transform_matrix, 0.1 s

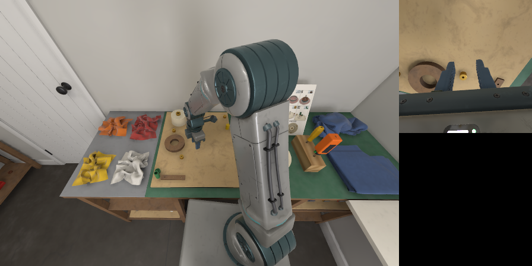R 427 222 117, 0 0 -100, -86 -51 0, 36. Base. Camera 0 158 716, 64 7 -77, 10 -99 0
matrix: 0.512 -0.859 0.002 0.427 -0.859 -0.512 0.000 0.222 0.001 -0.002 -1.000 0.117; gripper: 0.036
base: 0.000 0.000 0.000

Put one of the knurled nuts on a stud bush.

matrix: 0.482 -0.876 0.002 0.410 -0.876 -0.482 -0.001 0.265 0.001 -0.001 -1.000 0.112
